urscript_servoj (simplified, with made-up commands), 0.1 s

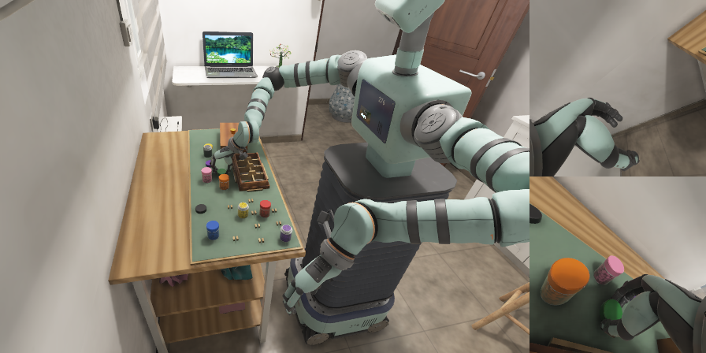R joints 69 48 -83 96 58 -84 123, 549 -185 26, 0 0 -100, 94 -35 0, 29, tips 13 19 104, 20 60 105, 4 60 105. L joints 46 102 -60 121 65 -60 99, 442 438 146, 0 -1 -100, -90 -43 0, 50, tips 12 -8 104, 20 -70 105, 5 -70 105. Torso joints 250. Base. Camera 617 729 695, -20 -77 -60, -98 21 6
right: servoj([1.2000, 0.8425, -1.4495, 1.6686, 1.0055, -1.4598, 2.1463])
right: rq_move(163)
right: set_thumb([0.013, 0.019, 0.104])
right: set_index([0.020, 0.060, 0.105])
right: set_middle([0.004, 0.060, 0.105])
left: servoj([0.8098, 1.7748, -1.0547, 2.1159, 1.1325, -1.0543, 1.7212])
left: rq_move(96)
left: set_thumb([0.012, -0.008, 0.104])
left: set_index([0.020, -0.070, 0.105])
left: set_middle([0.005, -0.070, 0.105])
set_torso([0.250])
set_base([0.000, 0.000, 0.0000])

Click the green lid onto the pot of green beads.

right: servoj([1.2391, 0.9104, -1.4271, 1.7628, 1.1089, -1.5743, 2.2321])
right: rq_move(210)
right: set_thumb([0.016, 0.048, 0.094])
right: set_index([0.018, 0.044, 0.101])
right: set_middle([0.005, 0.045, 0.099])
left: servoj([0.8103, 1.7774, -1.0541, 2.1184, 1.1332, -1.0544, 1.7220])
left: rq_move(94)
left: set_index([0.020, -0.071, 0.105])
left: set_middle([0.005, -0.071, 0.105])
set_base([0.000, 0.000, -0.0003])
